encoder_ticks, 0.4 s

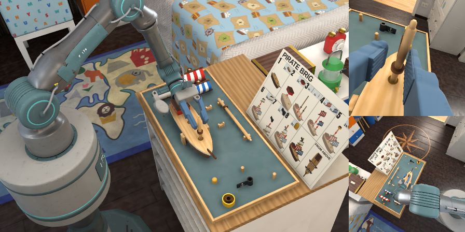R joints -33 59 106 -69 74 -15, 519 49 138, 25 -90 -35, -96 -27 1, 27. Torso joints 279. Base. Camera 425 -875 1152, 2 70 -72, 99 -13 -10
1676,2721,3256,1268,2894,1880,27,279,0,0,2048

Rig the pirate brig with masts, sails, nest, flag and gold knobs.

1657,2650,3249,1350,2813,1792,27,279,0,0,2048
